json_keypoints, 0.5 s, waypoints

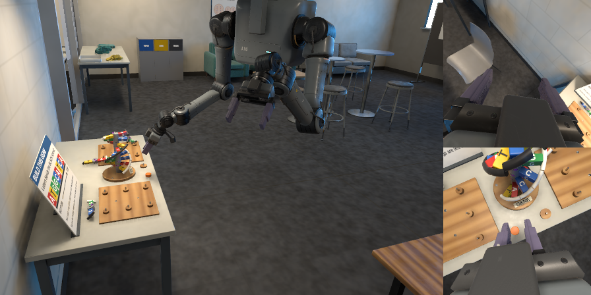R 376 -450 146, 33 -43 -84, -70 -71 9, 30. L 572 313 548, 73 18 -65, 24 -97 0, 94. Base. Camera 1301 844 854, -70 -59 -40, -66 75 4
{"right": {"points": [337.4, -399.1, 247.0, 393.9, -432.8, 143.6, 359.0, -467.9, 147.9]}, "left": {"points": [484.4, 291.4, 626.1, 586.2, 258.0, 547.6, 558.8, 368.6, 547.6]}, "base": [0.0, 0.0, 0.000]}

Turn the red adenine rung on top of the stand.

{"right": {"points": [384.4, -535.3, 397.6, 418.7, -523.6, 280.6, 406.5, -571.8, 282.8]}, "left": {"points": [484.5, 291.6, 626.2, 586.3, 258.3, 547.7, 558.8, 368.9, 547.8]}, "base": [-0.1, 0.1, 0.000]}
